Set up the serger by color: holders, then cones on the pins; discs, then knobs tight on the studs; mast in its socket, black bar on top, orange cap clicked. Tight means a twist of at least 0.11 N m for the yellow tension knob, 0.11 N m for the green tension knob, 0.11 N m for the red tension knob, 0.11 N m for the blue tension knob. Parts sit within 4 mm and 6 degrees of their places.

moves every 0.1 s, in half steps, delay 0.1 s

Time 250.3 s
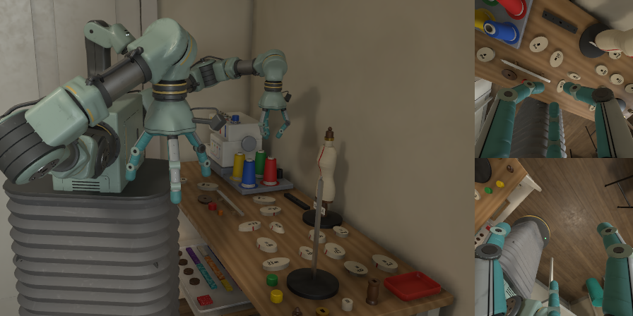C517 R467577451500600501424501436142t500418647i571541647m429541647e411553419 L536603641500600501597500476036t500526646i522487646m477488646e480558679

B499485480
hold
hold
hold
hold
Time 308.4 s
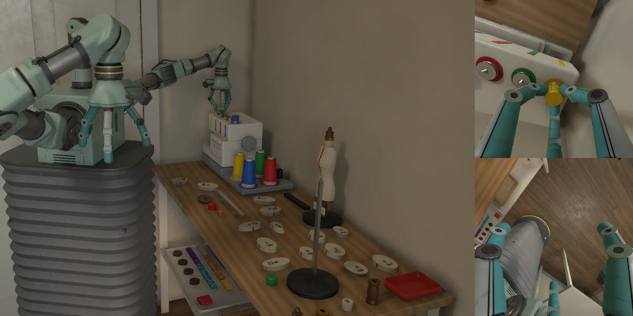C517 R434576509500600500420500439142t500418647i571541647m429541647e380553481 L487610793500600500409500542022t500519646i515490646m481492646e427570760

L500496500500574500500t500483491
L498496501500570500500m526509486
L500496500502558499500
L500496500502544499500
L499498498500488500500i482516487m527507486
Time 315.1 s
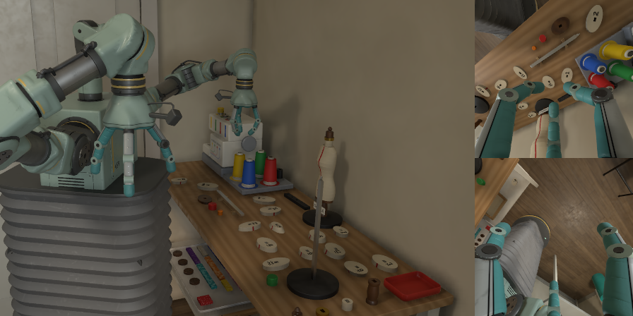C517 R454576463500600500421500439142t500418647i571541647m429541647e401553433 L509604664500600500467500594036t500526647i522487647m478487646e457564706

hold
hold
hold
hold
hold
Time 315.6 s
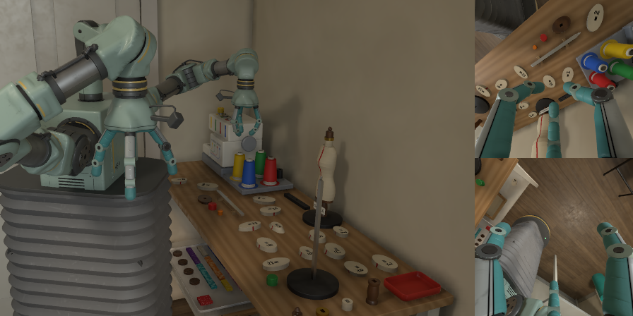C517 R455576461500600500421500439142t500418647i571541647m429541647e401553432 L510604663500600500467500594036t500526647i522487647m478487646e457563706

L498498501
hold
hold
L502510473500504500500t500504500i504498500m496498501
L505524443500510500500
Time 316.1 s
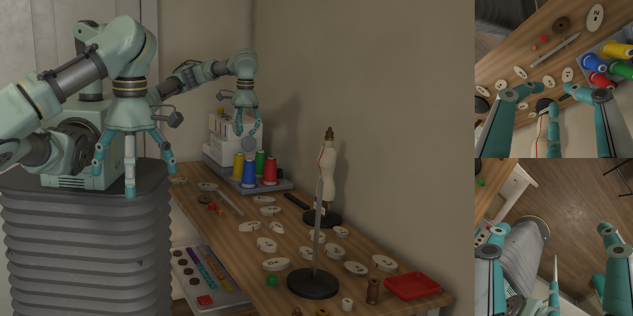C517 R455576461500600500421500439142t500418647i571541647m429541647e401553432 L510604663500600500467500594036t500526647i522487647m477487646e458564706

L512540407500518500500m497498500
L515550381500522500500
L518556368500524500500
L518558363500524500500
L518560363499524498500
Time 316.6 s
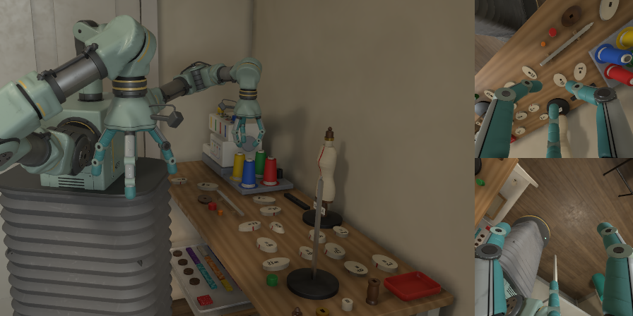C517 R455576461500600500421500439142t500418647i571541647m429541647e401553433 L513612644500600501479499598044t500530647i526485647m474485646e472564697

L516560364497524499500
L516560364497524499500e590518409
L516560364497524499500
L518560363497526499500
L518560363499526498500
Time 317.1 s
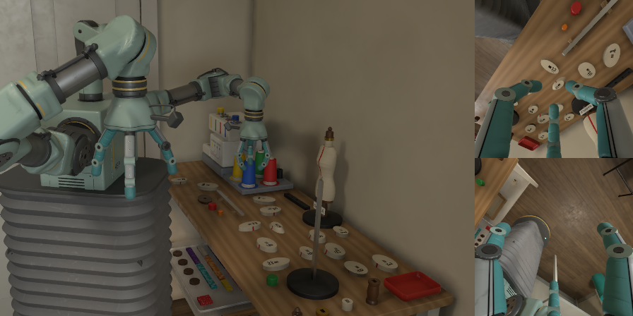C517 R455576461500600500421500439142t500418647i571541647m429541647e401553433 L517624618500600501494499600044t500530647i526485647m474485646e489568679

L518560363500526500500
L516560364500524500500
L516560364498524501500
L516560364497524499500
L519560365497526499500
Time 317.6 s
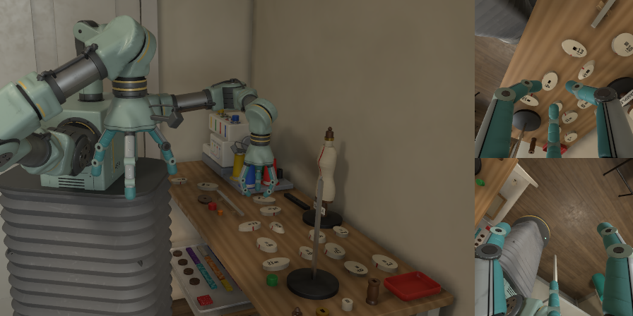C517 R455576461500600500421500439142t500418647i571541647m429541647e401553433 L521636591499600501511499599044t500530647i526485647m474485646e502574656

L519560365499526498500
L517560366499524498500
L516558364499524498500
L517558366499524498500
L517558366499524498500
